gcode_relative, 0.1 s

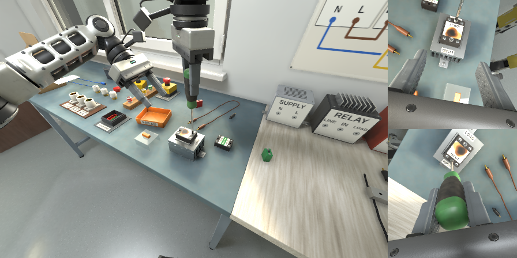R 444 51 245, 0 0 -100, 88 48 0, 29. L 488 167 184, -23 -63 -74, -94 34 0, 64. Base. Head 6 42. Camera 123 9 397, 74 8 -67, 11 -99 0

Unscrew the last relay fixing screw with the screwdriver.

T1 G91 G1 X-1.0 Y0.2 Z0.0 A-0.1 B-0.1 C11.7 S18.9
